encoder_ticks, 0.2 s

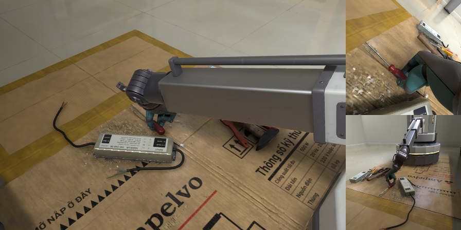R joints -7 69 284 -30 -68 105, 800 19 27, 8 17 -98, 10 -98 -16, 16, tips 16 31 122, 16 63 122, 4 61 123, -8 28 65, -17 31 56. Torso joints 10. Camera 325 434 655, 51 -53 -68, -72 -69 0
1963,2837,284,1706,1270,3243,16,16,31,122,16,63,122,4,61,123,-8,28,65,-17,31,56,10

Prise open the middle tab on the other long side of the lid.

1963,2850,275,1709,1256,3235,1,18,72,97,20,38,113,5,39,110,-8,29,63,-17,31,57,10
